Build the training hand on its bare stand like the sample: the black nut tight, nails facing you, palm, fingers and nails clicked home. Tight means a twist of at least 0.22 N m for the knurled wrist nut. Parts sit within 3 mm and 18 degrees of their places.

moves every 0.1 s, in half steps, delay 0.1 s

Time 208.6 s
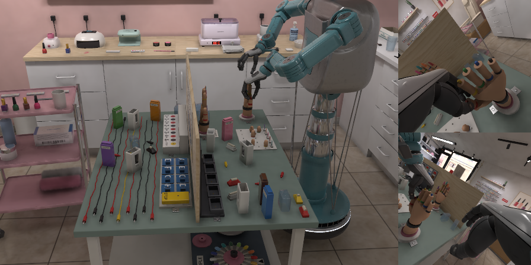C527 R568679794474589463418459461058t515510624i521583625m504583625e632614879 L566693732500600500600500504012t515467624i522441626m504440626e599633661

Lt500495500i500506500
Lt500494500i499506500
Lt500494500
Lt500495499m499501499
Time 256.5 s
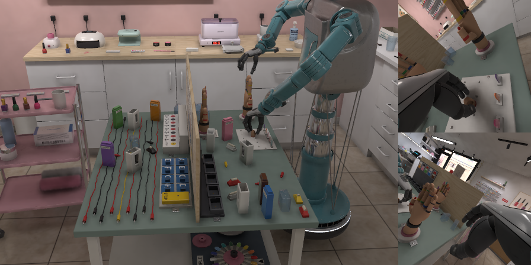C527 R568679794474589463418459461058t515510624i521583625m504583625e632615879 L567721694500600500574500432027t515474625i521432625m504432625e613622634

hold
Lt500494499i500504500m500504500
hold
Lt500495500i500505500m500504500
Lt500497500i500505500m500504500
Lt500497500i500505500m500504500
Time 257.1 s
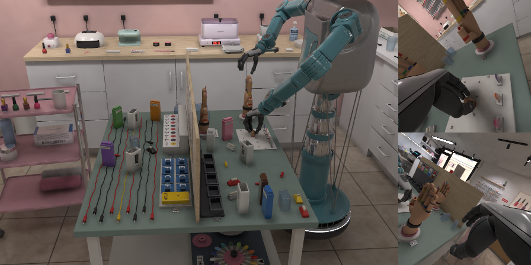C527 R568679794474589463418459461058t515510624i521583625m504583625e632615879 L567721694500600500574500432017t515468624i521437625m504436625e613622634

Lt500496500i500505500m500504500
Li500505500m500504500
Lt500501500m500504500
Lt500497499i500502499m500500499
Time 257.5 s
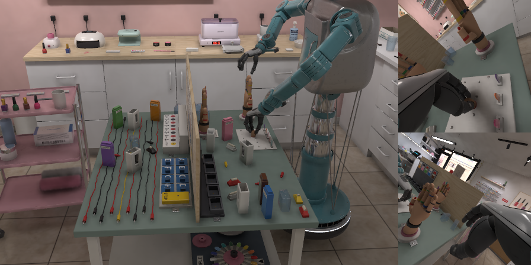C527 R568679794474589463418459461058t515510624i521583625m504583625e632615879 L567721694500600500574500432010t515467625i521442626m504440625e613622634

Lt501491497i500504498m500500499
Lt501487496i500505498m500501499
Lt501489497
L500492500t500492498m500503499
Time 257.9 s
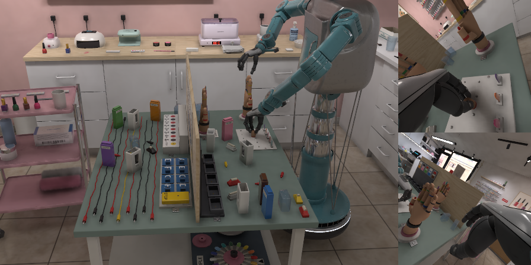C527 R568679794474589463418459461058t515510624i521583625m504583625e632615879 L567721694500600500574500432008t516464624i521443625m504440625e613622634

L500476500t500495498i499505498
L499456501500496500500e498464487
L500438503500490500500e502456483
L499424510500480500500i500504499e509462481
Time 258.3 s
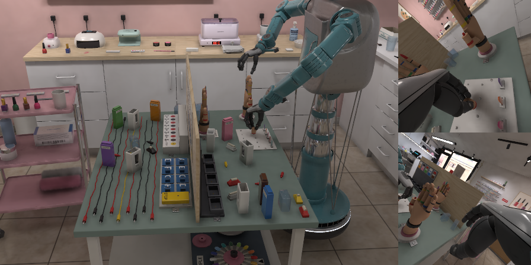C527 R568679794474589463418459461058t515510624i521583625m504583625e632615879 L567714694500600500575500434009t515465624i521443625m504440625e612618633

L500416521500472500500e509468484
L499418537500466500500t501493498e500480494
L499430550500464500500t501492498i500505498e485496511
L497444561500464500500t501491498i500506498e468506528
